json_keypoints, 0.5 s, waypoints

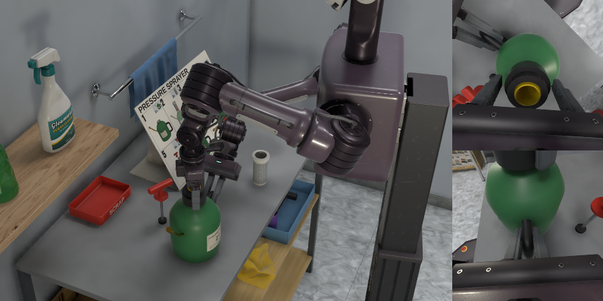R 424 -76 890, 18 73 -66, 97 -23 0, 16. L 447 14 975, 0 0 -100, -34 94 0, 82. Base. Camera 77 1443 2220, 16 -79 -60, -98 -20 1
{"right": {"points": [402.9, -163.6, 969.3, 406.5, -72.3, 889.5, 441.4, -80.6, 889.6]}, "left": {"points": [447.0, 14.0, 1094.7, 429.5, 62.2, 974.8, 464.5, -33.8, 974.7]}, "base": [0.0, 0.0, 0.000]}

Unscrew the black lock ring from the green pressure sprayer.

{"right": {"points": [402.5, -163.8, 969.4, 413.5, -74.3, 889.6, 433.0, -78.9, 889.7]}, "left": {"points": [446.0, 14.8, 1095.4, 432.9, 50.1, 975.3, 458.9, -21.4, 975.5]}}
